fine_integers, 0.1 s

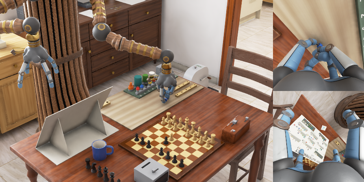R 450 -498 1089, 0 0 -100, 0 100 0, 195, tips 0 -110 179, 109 0 179, 0 109 179, -109 0 179. L 734 186 787, 0 0 -100, -97 -26 0, 0, tips 0 -16 152, 22 0 183, 0 24 112, -29 0 183. Base. Camera 2087 -1455 2042, -61 62 -49, 72 70 -1
45034,-49826,108923,-4,-31392,-26,19540,0,-10962,17891,10941,2,17898,2,10943,17897,-10942,2,17898,73423,18605,78687,-24893,19151,-29,0,0,-1624,15209,2199,-4,18327,5,2416,11186,-2913,36,18317,0,0,0

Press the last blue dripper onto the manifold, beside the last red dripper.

45037,-49835,108918,-3,-31403,-10,19540,0,-10955,17894,10935,2,17900,2,10935,17900,-10935,2,17900,73458,18578,78374,-24884,19149,-36,5,0,-1986,14849,1781,11,18127,6,2630,11291,-2514,43,18176,0,2,0
